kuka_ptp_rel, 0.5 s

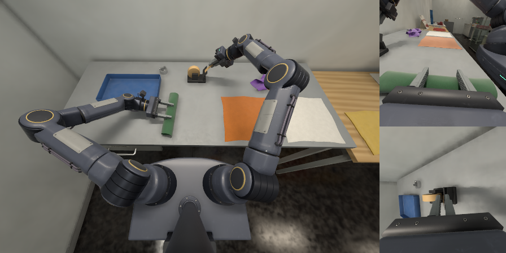R joints 8 58 11 47 12 56 -5, 726 -136 968, 35 60 -72, 0 -77 -64, 10. L joints 56 62 51 101 9 55 65, 430 106 903, -9 -97 -24, -100 9 0, 70. Torso joints 495. Base. Head 0 63. Camera 37 1 1489, 45 0 -89, 0 -100 0

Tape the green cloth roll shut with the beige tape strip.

R: PTP_REL {A1 -0.56, A2 -0.11, A3 -0.12, A4 -0.06, A5 -0.08, A6 -0.01, A7 0.56}
R: GRIP(0.0)
